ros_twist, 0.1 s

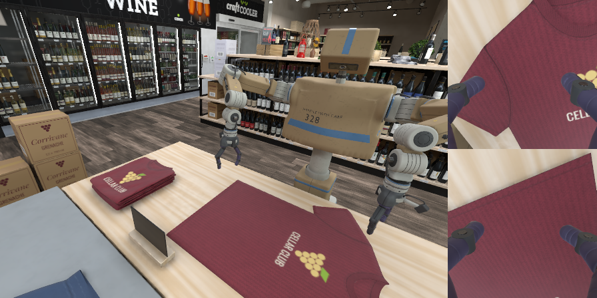R 415 -317 969, 6 2 -100, -91 42 -5, 76, tips 0 -47 146, 0 46 147. L 396 281 961, 0 0 -100, 95 -30 0, 77, tips 0 47 146, 0 -46 146. Base. Camera 1120 186 1469, -72 -54 -44, -61 79 3

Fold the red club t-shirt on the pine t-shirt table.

right_twist: {linear: {x: -0.021, y: 0.009, z: -0.099}, angular: {x: -0.06, y: 0.07, z: 0.62}}
right_gripper: {position: 0.076}
right_thumb: {thumb_x: 0.000, thumb_y: 0.000, thumb_z: 0.000}
right_index: {index_x: 0.000, index_y: 0.000, index_z: 0.000}
left_twist: {linear: {x: 0.006, y: 0.036, z: -0.084}, angular: {x: -0.01, y: 0.03, z: 0.43}}
left_gripper: {position: 0.077}
left_thumb: {thumb_x: 0.000, thumb_y: 0.000, thumb_z: 0.000}
left_index: {index_x: 0.000, index_y: 0.000, index_z: 0.000}
cmd_vel: {linear: {x: 0.000, y: 0.000}, angular: {z: 0.00}}
